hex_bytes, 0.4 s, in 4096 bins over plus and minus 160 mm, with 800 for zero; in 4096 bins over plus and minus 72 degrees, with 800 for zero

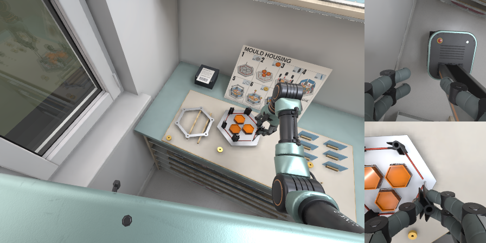R 353 680 370, 2 100 -3, 50 -4 -86, 2, tips 0 -9 146, 12 10 147, -12 10 147. L -226 719 47, 0 100 0, 99 0 -15, 38, tips 0 28 146, 12 -27 147, -12 -27 147. Base. Camera 826, 0 86 52, 100 0 0

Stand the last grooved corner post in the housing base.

7F97EF8827E5803800FFF800800800800800800800800800800800800800800800B21800800800800800800800800800800800800
